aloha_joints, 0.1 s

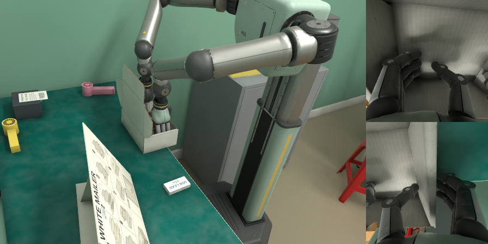R joints 85 38 -124 100 -54 -10 -132, 462 -225 834, 0 0 -100, 21 -98 0, 35, tips 0 -26 144, 23 27 147, 0 27 146, -23 27 146. L joints 77 -6 -116 76 -63 -7 -85, 436 -73 820, 0 1 -100, 19 -98 -1, 19, tips 0 18 144, 23 -19 146, 0 -19 146, -23 -20 146. Torso joints 840. Base. Camera 771 906 1622, -34 -75 -57, -93 34 12
[1.336, -0.101, -2.027, 1.330, -1.106, -0.128, -1.492, 0.15, 0.000, 0.018, 0.144, 0.023, -0.019, 0.146, 0.000, -0.019, 0.146, -0.023, -0.020, 0.146, 1.484, 0.662, -2.163, 1.749, -0.941, -0.171, -2.300, 0.28, 0.000, -0.026, 0.144, 0.023, 0.027, 0.147, 0.000, 0.027, 0.146, -0.023, 0.027, 0.146, 0.840, 0.000, 0.000, 0.000]

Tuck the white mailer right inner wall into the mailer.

[1.326, -0.100, -2.032, 1.321, -1.089, -0.131, -1.501, 0.17, 0.000, 0.021, 0.145, 0.023, -0.019, 0.147, 0.000, -0.019, 0.146, -0.023, -0.019, 0.146, 1.479, 0.660, -2.167, 1.740, -0.939, -0.174, -2.305, 0.23, 0.000, -0.022, 0.144, 0.023, 0.024, 0.146, 0.000, 0.024, 0.146, -0.023, 0.025, 0.146, 0.839, 0.000, 0.000, 0.000]
